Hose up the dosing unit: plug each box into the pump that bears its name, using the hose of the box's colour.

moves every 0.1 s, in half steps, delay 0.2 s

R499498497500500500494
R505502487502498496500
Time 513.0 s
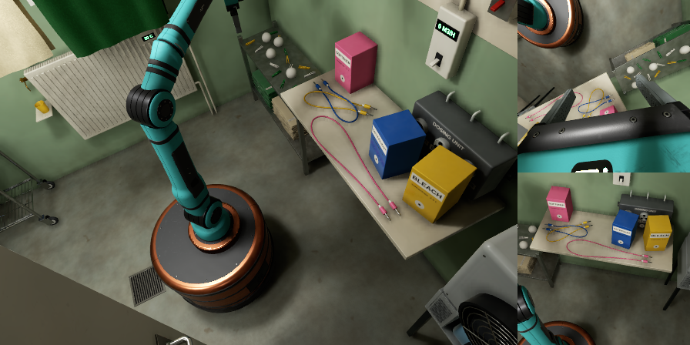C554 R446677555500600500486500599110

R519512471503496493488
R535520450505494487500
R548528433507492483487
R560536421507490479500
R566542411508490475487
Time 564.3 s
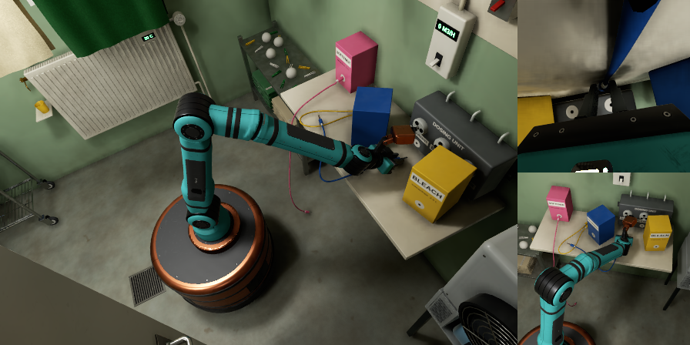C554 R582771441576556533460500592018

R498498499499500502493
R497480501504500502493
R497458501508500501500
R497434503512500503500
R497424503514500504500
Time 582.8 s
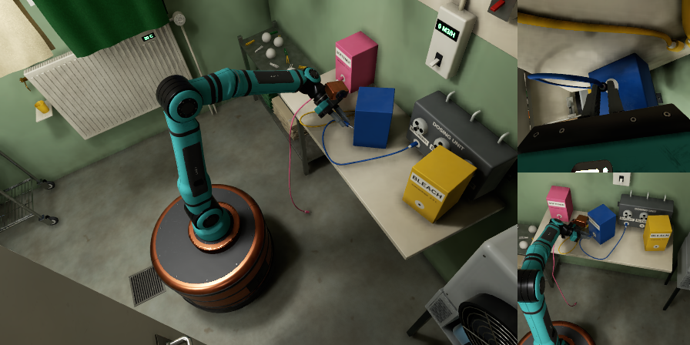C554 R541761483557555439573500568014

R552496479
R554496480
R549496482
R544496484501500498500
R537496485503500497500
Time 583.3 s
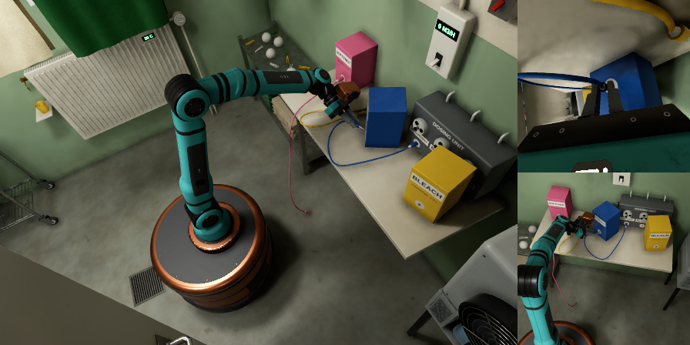C554 R551761479557555439573500569014

R531496489513498495500
R536496487523496488500
R539498486533492484500
R540500482532492481500
R543502481512490488500
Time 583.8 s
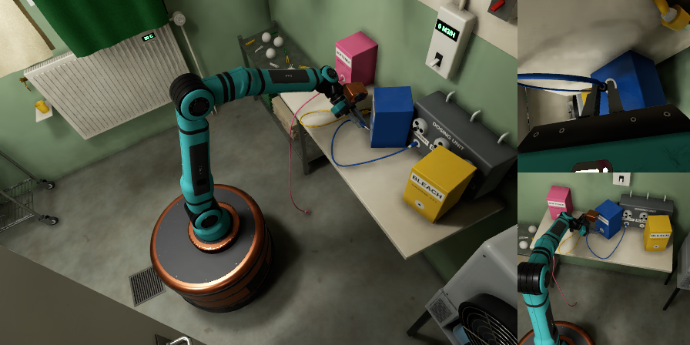C554 R555760478555560441575495566015

R544504479487488495500
R545508480469488502500
R548510479462488503500
R549510477459488504500
R547512477459488504500
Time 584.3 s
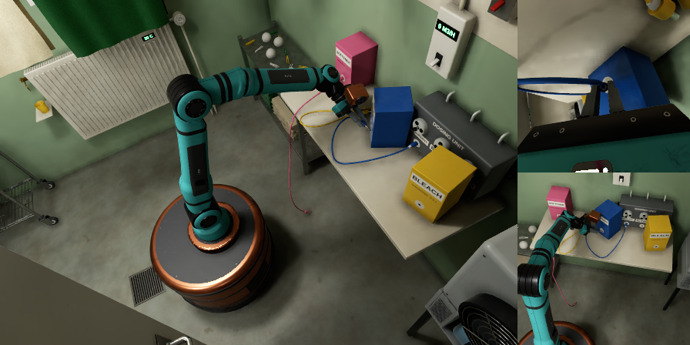C554 R556759478555562444576491565016

R501502498504500500500
hold
hold
hold
hold
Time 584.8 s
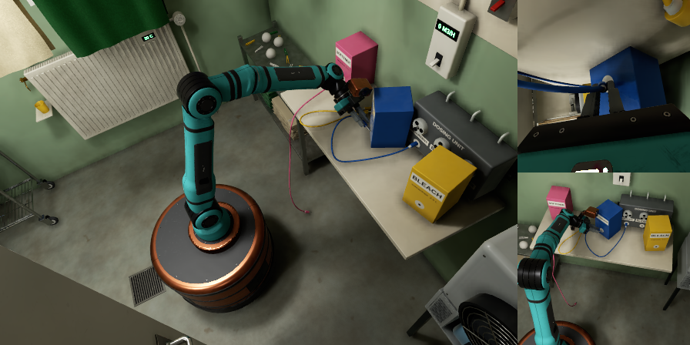C554 R557759477549558435578504562015

R509500499
R507498499
R503496499
hold
R499496497
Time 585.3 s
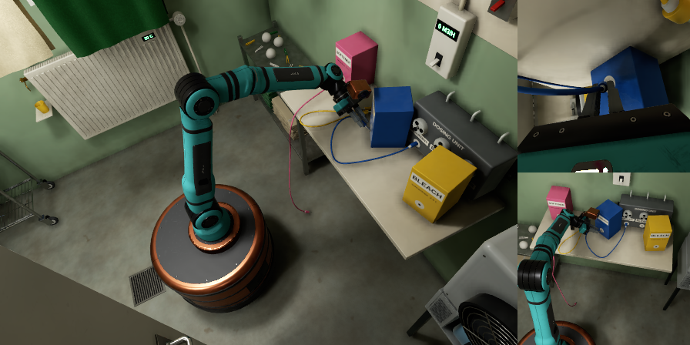C554 R557759478550559436578502563014

hold
R497496497
hold
R494494499502498496500
R488488503502496494500
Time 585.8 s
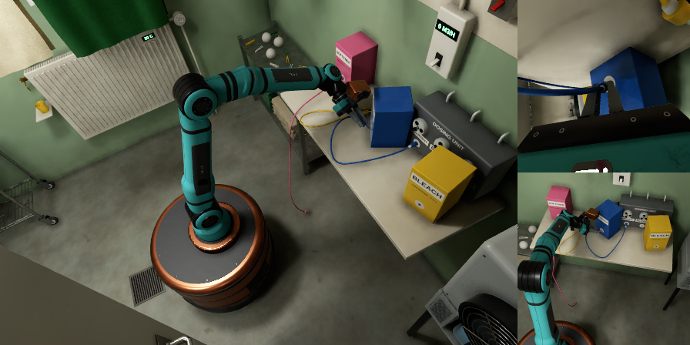C554 R556759478552559438576501564014

R479482504503490493500
R473478506505482489500
R472478503507476483500
R473480502509472480500
R474484500509470478500
